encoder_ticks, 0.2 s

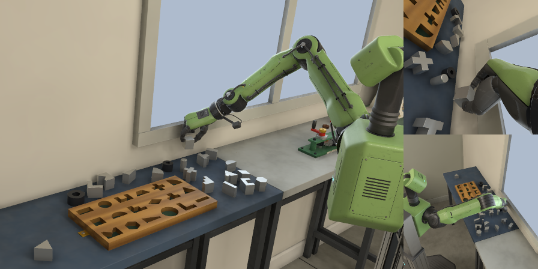R joints -39 133 101 -7 94, 591 -403 102, 31 -35 -89, 84 53 8, 16, tips 15 25 124, 15 66 125, 7 45 63, -10 42 56. Torso joints 610. Camera 308 1236 786, 13 -92 -37, -98 -19 12
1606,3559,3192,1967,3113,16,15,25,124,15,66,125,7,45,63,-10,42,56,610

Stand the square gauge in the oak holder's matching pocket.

1607,3560,3192,1966,3114,1,17,43,120,18,48,120,7,45,63,-10,42,56,610
